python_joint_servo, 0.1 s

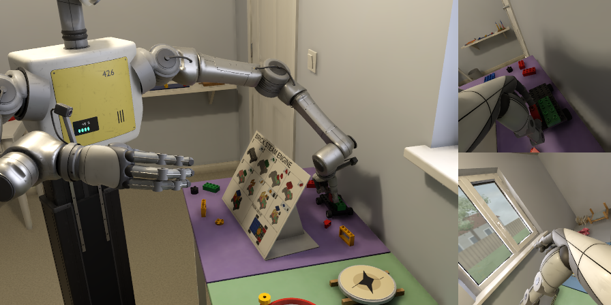R joints 34 48 -9 111 -112 41 -109, 636 -119 555, 22 94 -25, 97 -18 17, 104, tips 9 -10 133, 25 112 135, 7 113 135, -11 113 131. L joints 32 75 -65 69 -116 78 -15, 424 679 73, 20 18 -96, 86 -50 9, 14, tips 16 -29 122, 18 -71 123, 7 -49 68, -11 -46 60. Torso joints 828. Base. Camera 1247 -519 879, -69 60 -40, 67 74 -4
right.servo_j([0.590, 0.839, -0.160, 1.942, -1.963, 0.719, -1.899])
right.gripper.move(0.104)
right.move_thumb(0.009, -0.010, 0.133)
right.move_index(0.025, 0.112, 0.135)
right.move_middle(0.007, 0.113, 0.135)
right.move_ring(-0.011, 0.113, 0.131)
left.servo_j([0.552, 1.309, -1.130, 1.197, -2.023, 1.367, -0.264])
left.gripper.move(0.014)
left.move_thumb(0.016, -0.029, 0.122)
left.move_index(0.018, -0.071, 0.123)
left.move_middle(0.007, -0.049, 0.068)
left.move_ring(-0.011, -0.046, 0.060)
torso.move(0.828)
base.move(0.000, 0.000, 0.000)

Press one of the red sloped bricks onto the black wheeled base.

right.servo_j([0.589, 0.840, -0.159, 1.944, -1.963, 0.719, -1.899])
left.servo_j([0.552, 1.264, -1.136, 1.146, -2.042, 1.344, -0.268])
left.gripper.move(0.000)
left.move_thumb(0.017, -0.037, 0.120)
left.move_index(0.019, -0.065, 0.122)
